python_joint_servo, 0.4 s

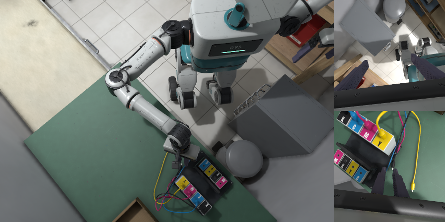R joints 101 52 -92 97 -93 80 74, 562 -260 65, 32 7 -94, -45 -87 -21, 20. L joints 23 132 20 124 -32 99 -142, 226 297 245, 0 0 -100, 0 -100 0, 128. Torso joints 233. Base. Camera 582 -334 1038, -25 3 -97, 12 99 0
right.servo_j([1.768, 0.906, -1.613, 1.684, -1.623, 1.388, 1.296])
right.gripper.move(0.020)
left.servo_j([0.395, 2.299, 0.348, 2.157, -0.551, 1.726, -2.485])
left.gripper.move(0.128)
torso.move(0.233)
base.move(0.000, 0.000, 0.000)

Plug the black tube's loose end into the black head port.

right.servo_j([1.745, 0.819, -1.641, 1.549, -1.568, 1.487, 1.273])
